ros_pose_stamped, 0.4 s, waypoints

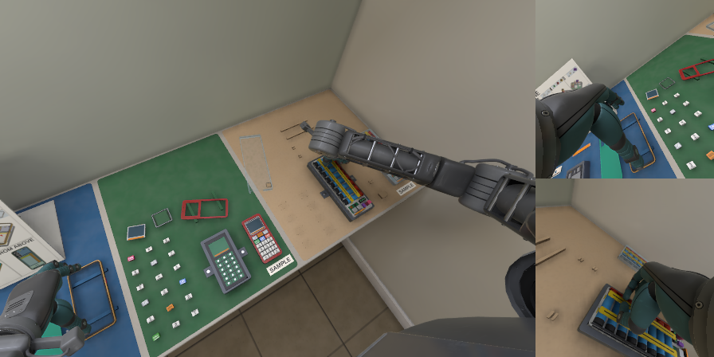R 421 -389 860, -1 0 -100, 0 -100 0, 0, tips 18 34 106, 19 55 108, 6 43 67, -10 41 60. L 368 312 980, 0 1 -100, -100 0 0, 96, tips 15 12 123, 21 -106 124, 4 -106 125, -13 -107 122. Base. Camera 184 50 1499, 39 -30 -87, -51 -86 7
right_pose: {position: {x: 0.4212, y: -0.3887, z: 0.8601}, orientation: {x: 1.000, y: 0.000, z: -0.006, w: 0.000}}
right_gripper: {position: 0.0000}
right_thumb: {thumb_x: 0.0178, thumb_y: 0.0341, thumb_z: 0.1065}
right_index: {index_x: 0.0193, index_y: 0.0548, index_z: 0.1076}
right_middle: {middle_x: 0.0062, middle_y: 0.0432, middle_z: 0.0668}
right_ring: {ring_x: -0.0098, ring_y: 0.0413, ring_z: 0.0598}
left_pose: {position: {x: 0.3678, y: 0.3125, z: 0.9800}, orientation: {x: -0.707, y: 0.707, z: 0.002, w: 0.003}}
left_gripper: {position: 0.0960}
left_thumb: {thumb_x: 0.0150, thumb_y: 0.0120, thumb_z: 0.1231}
left_index: {index_x: 0.0211, index_y: -0.1056, index_z: 0.1242}
left_middle: {middle_x: 0.0040, middle_y: -0.1062, middle_z: 0.1253}
left_ring: {ring_x: -0.0126, ring_y: -0.1069, ring_z: 0.1215}
base: {forward: 0.0000, left: 0.0000, turn_left: 0.000}

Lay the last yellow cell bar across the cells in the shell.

right_pose: {position: {x: 0.4203, y: -0.3902, z: 0.8601}, orientation: {x: 1.000, y: 0.000, z: -0.019, w: 0.002}}
right_gripper: {position: 0.0001}
right_thumb: {thumb_x: 0.0182, thumb_y: 0.0356, thumb_z: 0.1046}
right_index: {index_x: 0.0197, index_y: 0.0516, index_z: 0.1060}
right_middle: {middle_x: 0.0062, middle_y: 0.0432, middle_z: 0.0667}
right_ring: {ring_x: -0.0098, ring_y: 0.0413, ring_z: 0.0597}
left_pose: {position: {x: 0.3678, y: 0.3124, z: 0.9800}, orientation: {x: -0.707, y: 0.707, z: 0.002, w: 0.003}}
base: {forward: 0.0000, left: -0.0002, turn_left: 0.000}
